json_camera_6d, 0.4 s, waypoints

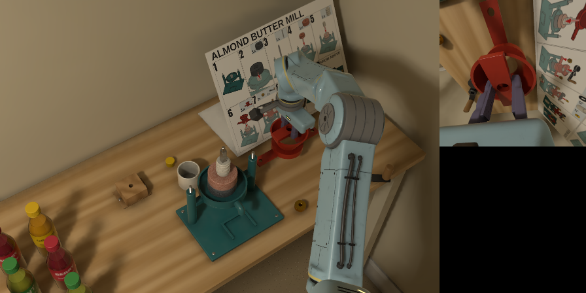R 170 -53 1501, 0 62 78, -58 -64 50, 27. Base. Camera 2062, 1 -62 -79
{"arm": {"position": [0.170, -0.053, 1.501], "rotation": [-0.815, 0.455, -0.360, -0.580, -0.640, 0.505], "gripper": 0.027}, "base": [0.000, 0.000, 0.000]}

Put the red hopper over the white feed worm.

{"arm": {"position": [0.089, -0.112, 1.373], "rotation": [-0.819, 0.446, -0.360, -0.574, -0.646, 0.504], "gripper": 0.000}, "base": [0.000, 0.000, 0.000]}
